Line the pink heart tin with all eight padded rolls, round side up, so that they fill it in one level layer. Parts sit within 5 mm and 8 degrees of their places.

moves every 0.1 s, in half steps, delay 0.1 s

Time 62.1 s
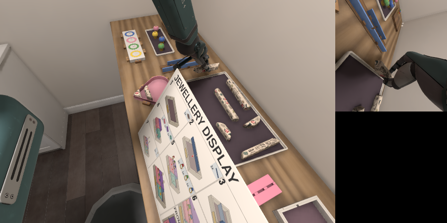C553 R542611392558581498504500600008t515531624i515565625m507543564e481494325

R500500500m500501499
hold
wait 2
R524494526
R549488554
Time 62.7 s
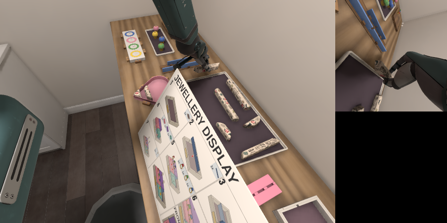C553 R544610394558581498504500600008t515531624i515565625m507544563e481495325

R567476579
R565464578
R519460524
R464462462
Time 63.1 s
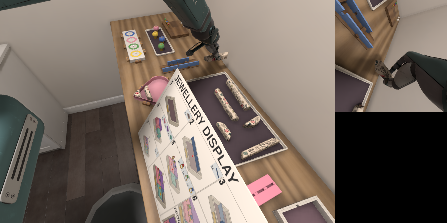C553 R554604406558582497504501600008t515531624i515565625m507544563e482504325

R431466422
R419474406
R413484400500500500500
R412486396
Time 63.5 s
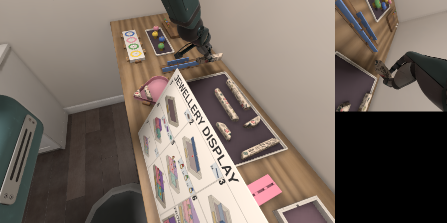C553 R538599389558581498503500600008t515531624i515565625m507544563e479481322

R415488399
R424490408
R439494425498500501500
R456496446
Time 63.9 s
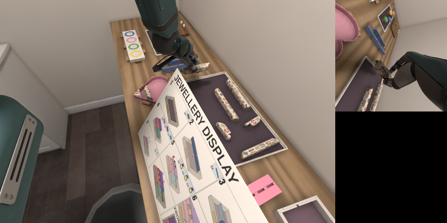C553 R522596370558581499503499600008t515531624i515565625m507544563e475469319

R473496467
R489498486
R497500495t499508497m500501500
hold
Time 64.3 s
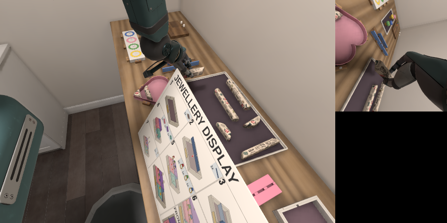C553 R519596366558581499503500600008t515531624i515565625m507545563e474466318

hold
B503500503
B512500511
B525501525
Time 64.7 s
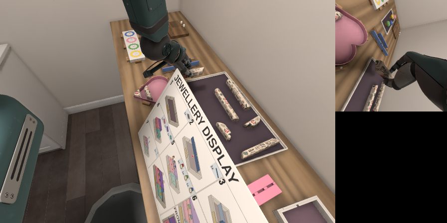C553 R518596367558582499503500600008t515532624i515565625m507545563e474466320

B539502541
R496502506 B550503552
B558503557
R498500501 B563504562
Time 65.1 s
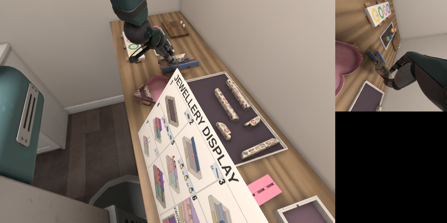C553 R496596397558582506490500599008t514532624i515565625m507545563e458466343

B565505565
B564505564
R498500500 B560504558
B554504550
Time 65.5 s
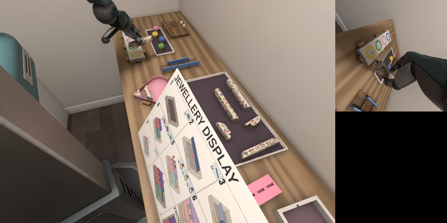C553 R458596431556582516472500596008t515532624i515565625m507545563e431466372

R502498498 B545503541
B533502529
R502498498 B519502516
R506498496 B508501504
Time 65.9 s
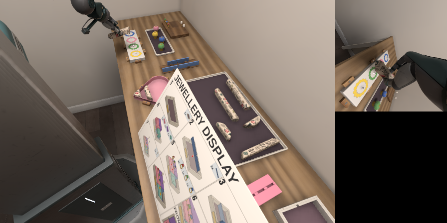C553 R436596448554581522463500593008t515532624i515565625m507545563e415466385

R504498496 B504501493
Rt501508498 B509501484
B517501476
R496502504 B524501466
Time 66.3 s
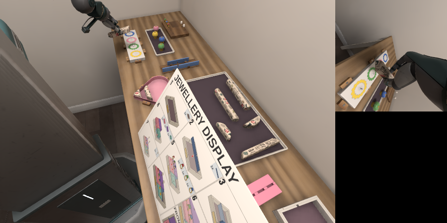C553 R439596449554581520466500594008t515532624i515565625m507545563e415466388

R500502502 B529500456
B535499446
R502500500 B540499438
R500500502 B545498433
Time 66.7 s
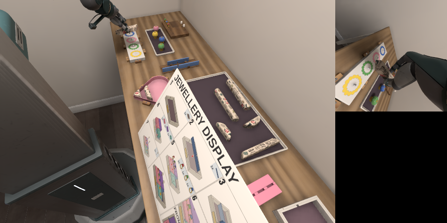C553 R449596453556581514476500597008t515532624i515565625m507545563e418467394

B549497426
B553496420
B556496417
B558495414
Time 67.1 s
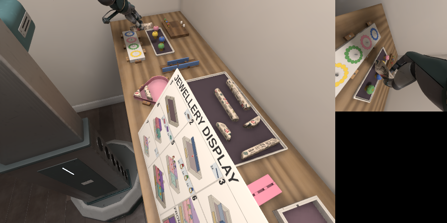C553 R467596459558581502497500600008t515532624i515565625m507545563e425466406

B560495412
B562494411
R502502499 B562494412
B562494412
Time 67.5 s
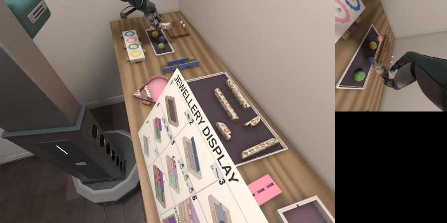C553 R494596459556581485525500597008t515532624i515565625m507545563e441466422

R502500499 B561494416
B559494418
B556495423
B554495428
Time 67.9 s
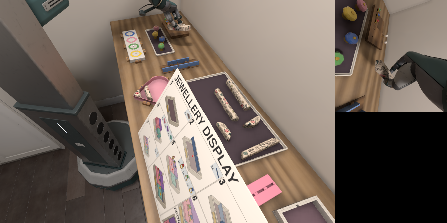C553 R515596454552581473545500589008t515532624i515565625m507545563e452466429

B551495433
R500500500 B546496438
B541497447
B536497453
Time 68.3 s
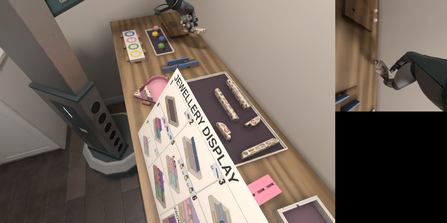C553 R534596446545581463563500577008t515532624i515565625m507545563e469466435

R498498499 B531497459
B525498467
R500500500 B519498478
R498500499 B512498486
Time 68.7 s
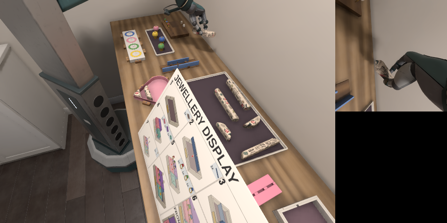C553 R542596441541581459571500570008t515532624i515565625m507545563e477466437

R497500501 B506498493
hold
hold
hold
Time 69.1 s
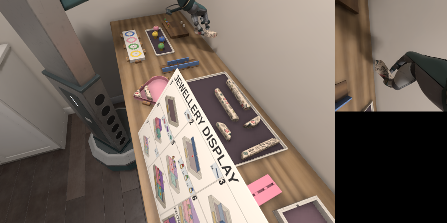C553 R543596442540581459572500570008t515532624i515565625m507545563e478467438

hold
hold
hold
hold
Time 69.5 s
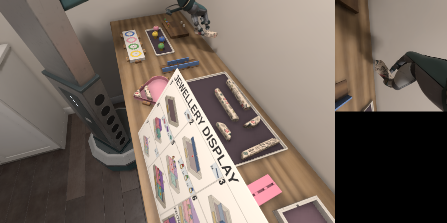C553 R543596441540581458572500570008t515532624i515565625m507545563e478467437

hold
hold
R477506475500506500500 B500500500
R455514448502512501500
R434520423503518499500
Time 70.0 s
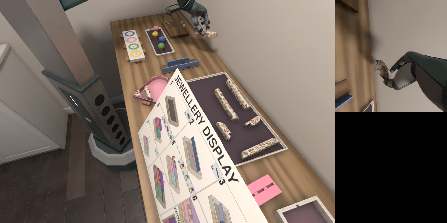C553 R540597437539582457574500568008t515532624i515565625m507545563e478467435

R424524409503520499500
R418526403501524498500
R419524401500526500500
R417526400502528501500
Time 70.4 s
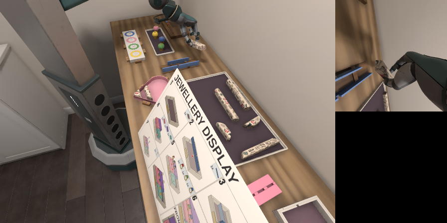C553 R524602419533582453583498555008t515532624i515565625m507545563e480469424

R417526400500528500500
R418526398501530498500
R419526399501532498500
R419528399503534499500
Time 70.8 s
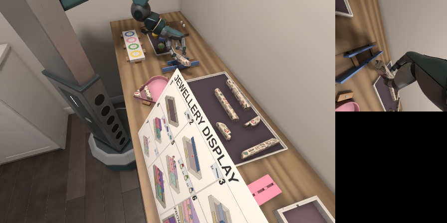C553 R507607399523583449593497537008t515532624i515565625m507545563e480476407

R419530401500534500500
R426528410500532500500
R437526422500530500500
R451522440500524500500
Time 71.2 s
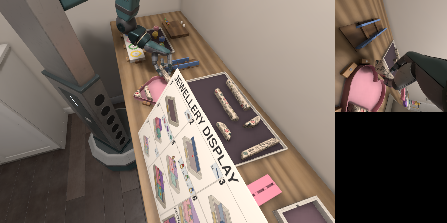C553 R491613380511583446599496514008t515532624i515565625m507545563e475484390

R464516457500516500500
R481508476
hold
R499500497500500500500
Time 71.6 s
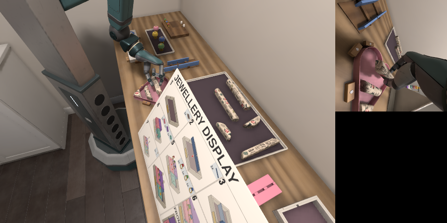C553 R484616373506583445600496504008t515532624i515565625m507545563e473486384

hold
R500502500
R498514499498500499500
R498526499499500497500
R500532500499500497500
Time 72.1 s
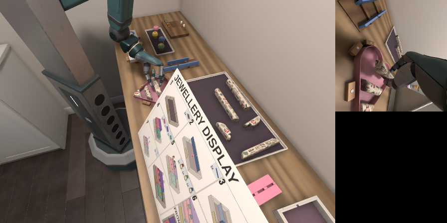C553 R484618373506583444600495504008t515532624i515565625m507545563e473490384

R500532500
R498526499
R498518499
R492512499499500502500
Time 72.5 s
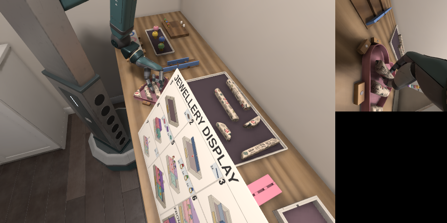C553 R484624373507583444600495504008t515532624i515565625m507545563e474496383

R486506497499500504500
R482502496499502504500
R483502494499502504500
R487502495
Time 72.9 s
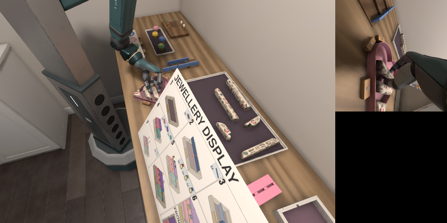C553 R481625372505582443600497503008t515532624i515565625m507545563e473497381

R492502497
R496500499
hold
hold
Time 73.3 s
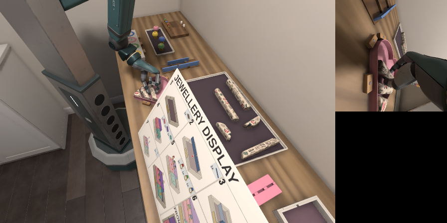C553 R480625371504582443600498503008t515532624i515565625m507545563e473497381

hold
Rt500504499i501496499
Rt501500500i500499500
R500496500t500498500i500502500
R500486500i500501500
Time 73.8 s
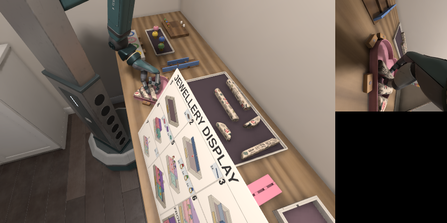C553 R480625371504582443600498503010t515530624i515566625m507545563e473497381

R499472502
R498458499
R498454499t500499500m500499504
R500460500t500498500m500498507
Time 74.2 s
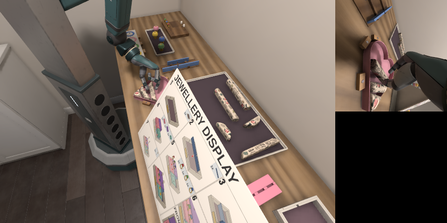C553 R480618371504582443600498503011t515530624i515567625m507545564e472489381

R500470500m500498507
R501480498m500498504
R501490498t500499501m499499503
Rm499500502
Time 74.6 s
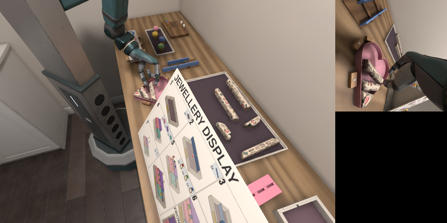C553 R480613371504582443600498503012t515528624i515567625m507542570e471484382

Rm500500502
Rm500500502
Rm500501502
R510504495
R526512488500498500500
R541522485500496500500m500501501
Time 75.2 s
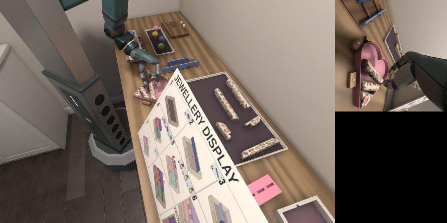C553 R481614371504582443600498503013t515527625i515567625m506543573e471484382

R551528488500494500500
R546532495500494500500
R530534500
R512530502500498500500
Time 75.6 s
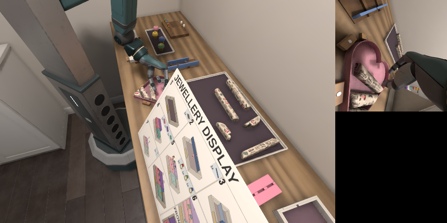C553 R490620369506582443600498507013t515527625i515567625m506544574e474489384

R502526501
R496518501
R490510499500502500500
R486502497500504500500
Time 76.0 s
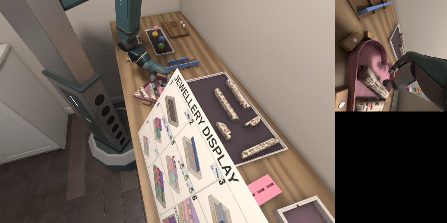C553 R491625369506582443600498507013t515527625i515567625m506544574e474493383

R486500497
R487500500500502500500
R488500504
R489500502500502500500
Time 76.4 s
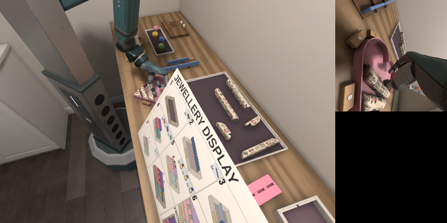C553 R488625368505582443600498505013t515527625i515567625m506544574e473494382

R489500494
R493500491500504500500
hold
R501498498500500500500
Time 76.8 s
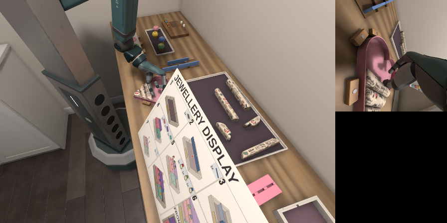C553 R486625367504582443600498503013t515528625i515567625m506544574e473494381

R504492501
R503480503
R502462505500498500500
R497452509
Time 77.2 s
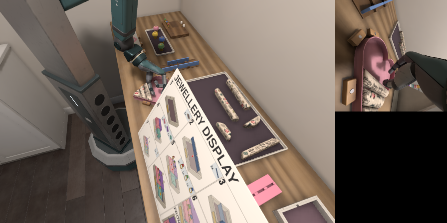C553 R487622368504582443600498504013t515528625i515567625m506544574e472490382

R487452512
R483462511
R487474508
R490486505
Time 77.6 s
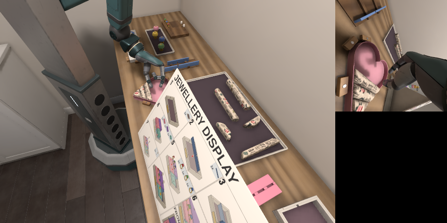C553 R484613370504582443600498504013t515528625i515567625m506544574e471482383

R495494502
hold
hold
R522494523503494499500t500497500i500502500
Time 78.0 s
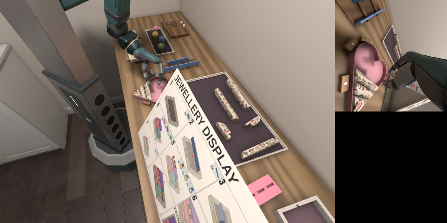C553 R483612371504582443600498504013t515528625i515567625m506544574e471481384

R545488546505486498500
R567482569508482496500
R579480581510480497500
R583478587511478498500
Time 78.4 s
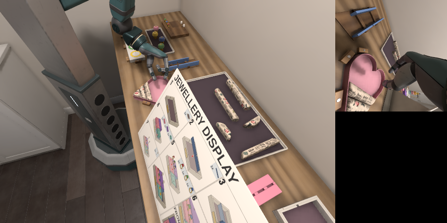C553 R494609381511584447599496514016t515525625i515568625m506544574e476476396

R585478590511480498500
R587478591511480498500
R586478592511482498500
R586478592511484498500
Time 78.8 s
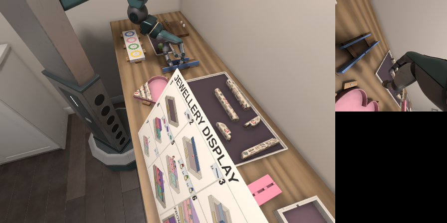C553 R511605399519588456596493528016t515525625i515569625m506544574e478470412

R584478592511486498500
R585478590511486500500
R585478590511488500500
R577480583511490500500
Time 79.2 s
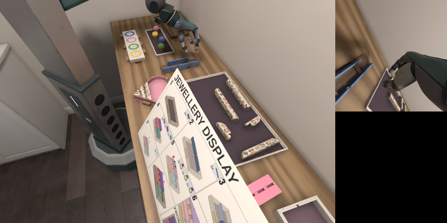C553 R529601417524591465592490537016t515525625i515569625m506544574e478467424

R565482572510492501500
R550486556
R535490540504496499500
R518496521
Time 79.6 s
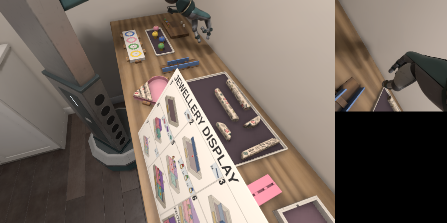C553 R542597431524593471591489541016t515525625i515569625m506544574e478466431

R506500508
hold
hold
hold
B492500494
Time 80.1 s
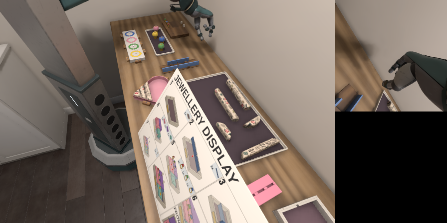C553 R543597432525593472590488541016t515525625i515569625m506544574e478467431

B477500483
B461501470
R497496490 B450502461
B443502457
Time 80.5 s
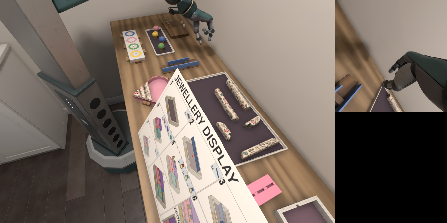C553 R538597415523593470593488536016t515525625i515569625m506544574e472467413

B442502457
B447502460
B456502467
B470501478
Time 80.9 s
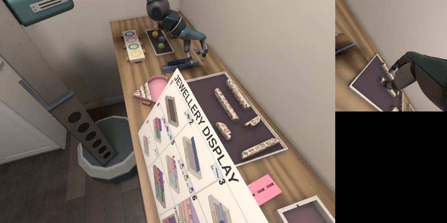C553 R526597382520593468596488526016t515525625i515569625m506544574e462467392

B486501490
R501502506 B504500492
B519500482
R502502500 B533500465
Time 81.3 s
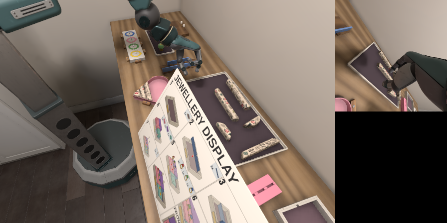C553 R521597369519593467597488521017t515525625i515569625m506544574e459467383

B545499450
R502500498 B554497437
B560496429
R502500498502502500500 B563496428
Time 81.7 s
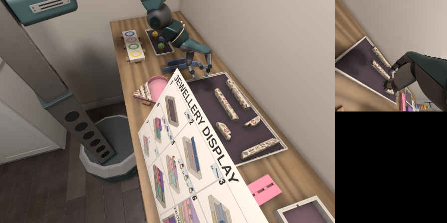C553 R531597360513593464599488505017t515525625i515569625m506544574e472466382

B563496429
R500500498500500500500 B559497433
B552497441
R500500498 B541498453
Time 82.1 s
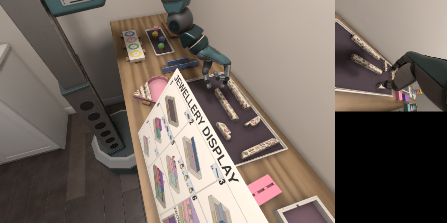C553 R542597346506593463598488485017t515525625i515569625m506544574e488466380

R498500499 B528499467
R498498501 B514500485
R497498503
hold
